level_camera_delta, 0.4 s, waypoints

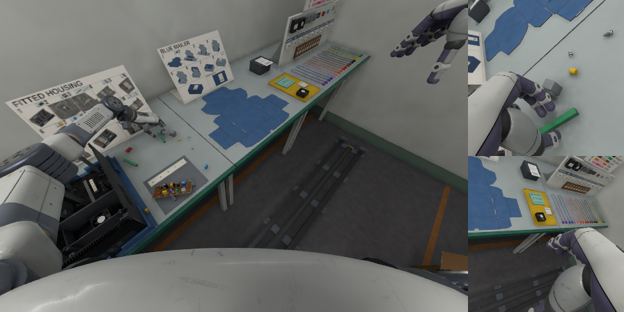R 391 163 364, 0 100 0, 0 0 100, 96, tips 15 -12 123, 21 106 124, 4 106 125, -13 107 122, -28 104 102. L -376 577 549, 0 100 0, -79 0 -61, 26, tips 15 -27 124, 24 -68 125, 6 -67 126, -10 -41 66, -21 -39 60. Base. Head 0 54. Camera 613, 0 81 58, 100 0 0

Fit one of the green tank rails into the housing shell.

R500500500 L508528500500499500501t500500500i500500500m500500500r500500500l500500500 B500500500 E500500
